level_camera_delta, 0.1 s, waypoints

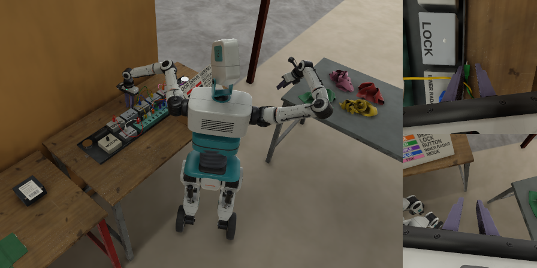R 546 1159 1551, -23 87 44, 89 1 46, 31. L -433 1468 1669, -6 99 -11, -88 0 48, 28. Base. Camera 1496, 3 72 70, 100 -5 0

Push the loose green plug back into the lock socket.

R500500500 L496500504504509497501 B500500500
